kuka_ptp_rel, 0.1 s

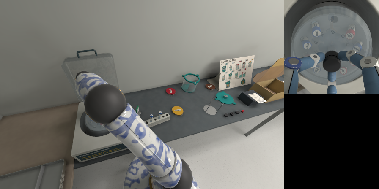R joints -51 36 -29 85 18 64 171, 503 267 193, 0 -1 -100, -88 -47 0, 33, tips 0 -24 146, 22 10 146, -22 13 146. Torso joints 584. Base. Camera 18 129 770, 68 -20 -71, -28 -96 0

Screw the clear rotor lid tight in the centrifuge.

GRIP(39.7)
SET_thumb({thumb_x 0.0, thumb_y -3.6, thumb_z 0.7})
SET_index({index_x 2.5, index_y 1.5, index_z 0.9})
SET_middle({middle_x -2.9, middle_y 1.6, middle_z 0.7})
